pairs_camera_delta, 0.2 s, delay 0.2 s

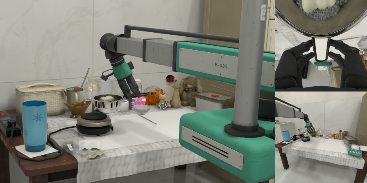R -22 16 1788, 38 87 31, -29 -21 93, 31, tips 19 -23 146, 18 23 146, -18 26 147, -18 -25 146. Camera 552, 3 -98 -21

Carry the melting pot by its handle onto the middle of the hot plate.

position x=-65 y=-1 z=+1 rotation rx=-0.1 ry=-0.1 rz=+0.5 grip=-15 thumb thumb_x=+0 thumb_y=+6 thumb_z=-2 index index_x=+0 index_y=-9 index_z=-3 middle middle_x=+0 middle_y=-12 middle_z=-3 ring ring_x=+0 ring_y=+12 ring_z=-3
